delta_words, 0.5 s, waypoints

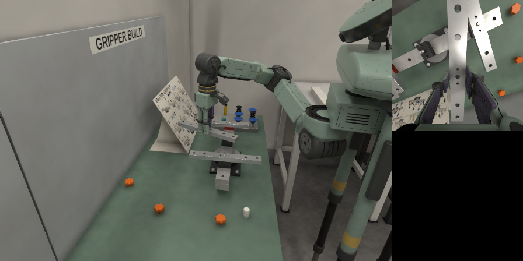R 36 437 894, -1 100 0, -56 0 -83, 32. Base. Camera 644, -1 45 89, 100 1 0

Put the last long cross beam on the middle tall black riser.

R right 86 down 10 away 53 ccw 23 tipright 1 close 12 B500500500
